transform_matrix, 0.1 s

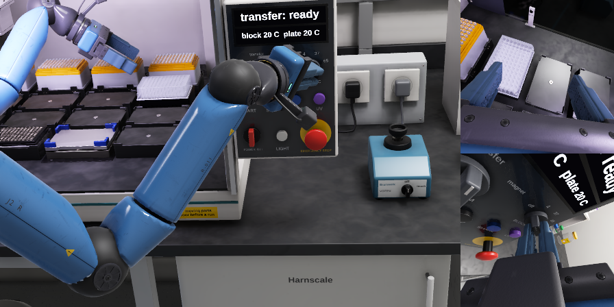R 735 -217 248, 94 25 -25, 32 -32 89, 10. L 711 352 159, 65 -45 -62, -57 -82 0, 94. Camera -41 -1005 655, 54 72 -44, 77 -63 -8
right matrix: -0.140 0.325 0.935 0.735 0.914 -0.320 0.248 -0.217 0.380 0.890 -0.252 0.248; gripper: 0.010
left matrix: 0.507 -0.571 0.646 0.711 -0.356 -0.821 -0.447 0.352 0.785 -0.003 -0.619 0.159; gripper: 0.094

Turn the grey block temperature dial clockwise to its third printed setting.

right matrix: -0.089 0.407 0.909 0.735 0.872 -0.409 0.269 -0.218 0.481 0.817 -0.318 0.249; gripper: 0.000
left matrix: 0.506 -0.571 0.646 0.711 -0.356 -0.821 -0.447 0.352 0.785 -0.004 -0.619 0.159
